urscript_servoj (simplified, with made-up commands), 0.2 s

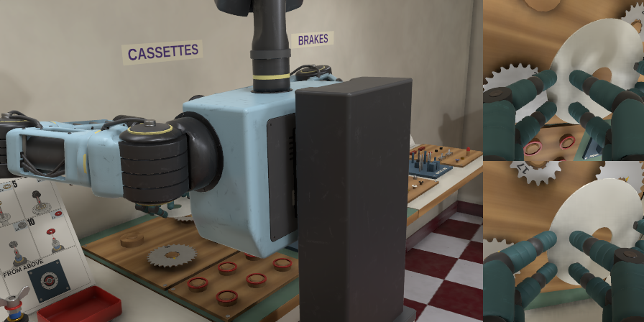R joints 100 51 -107 97 115 -69 -66, 491 -161 116, -9 37 -92, -25 89 38, 11, tips 19 -14 131, 19 13 131, -19 13 131, -19 -14 132. L joints 93 24 -97 103 -92 61 5, 461 -51 115, 11 -37 -92, 25 -89 38, 11, tips 19 13 131, 19 -14 131, -19 -15 132, -19 13 131. Torso joints 721. Base. Camera -448 628 530, 66 -70 -27, -74 -68 -4
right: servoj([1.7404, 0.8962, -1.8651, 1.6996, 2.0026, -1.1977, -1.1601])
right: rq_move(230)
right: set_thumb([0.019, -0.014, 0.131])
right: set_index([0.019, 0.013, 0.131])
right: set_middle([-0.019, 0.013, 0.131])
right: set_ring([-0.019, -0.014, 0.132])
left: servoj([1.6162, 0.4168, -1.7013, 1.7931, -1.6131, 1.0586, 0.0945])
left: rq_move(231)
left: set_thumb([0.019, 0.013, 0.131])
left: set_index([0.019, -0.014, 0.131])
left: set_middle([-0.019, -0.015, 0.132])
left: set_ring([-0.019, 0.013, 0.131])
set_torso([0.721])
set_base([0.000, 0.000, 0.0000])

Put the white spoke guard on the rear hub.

right: servoj([1.8409, 1.1463, -1.8986, 1.9472, 1.9871, -1.2388, -1.0901])
right: rq_move(239)
right: set_thumb([0.018, -0.010, 0.130])
right: set_ring([-0.019, -0.006, 0.129])
left: servoj([1.6543, 0.3162, -1.6686, 1.8510, -1.6094, 1.0847, 0.1998])
left: rq_move(255)
left: set_thumb([0.019, 0.012, 0.131])
left: set_index([0.019, -0.008, 0.129])
left: set_middle([-0.019, -0.006, 0.129])
left: set_ring([-0.019, 0.014, 0.131])
